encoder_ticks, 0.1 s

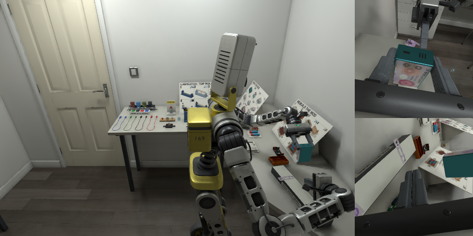R joints 20 50 -18 100 114 -80 19, 403 -182 180, -3 89 -45, -1 45 89, 0. L joints 45 21 -38 106 -95 68 -37, 431 -55 276, 4 -91 -42, -100 0 -9, 54. Torso joints 469. Base. Camera -112 -899 868, -6 89 -45, 100 4 -4
2279,2617,1846,3183,3342,1132,2265,0,2556,2286,1616,3251,965,2825,1627,54,469,0,0,2048

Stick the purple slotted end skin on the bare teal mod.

2254,2614,1923,3206,3460,1153,2321,0,2556,2286,1617,3252,965,2825,1628,44,469,0,0,2048
